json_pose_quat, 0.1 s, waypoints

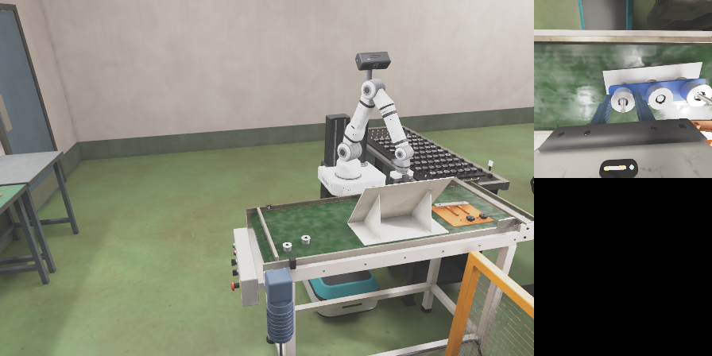R 396 147 64, 0 0 -100, -10 100 0, 40. Base. Camera 1935 -857 932, -90 17 -41, 20 98 -3
{"arm": {"position": [0.396, 0.147, 0.064], "rotation": [0.001, -0.049, 0.999, 0.001], "gripper": 0.040}, "base": [0.000, 0.000, 0.000]}

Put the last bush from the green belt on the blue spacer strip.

{"arm": {"rotation": [0.001, -0.055, 0.998, 0.002], "gripper": 0.027}}
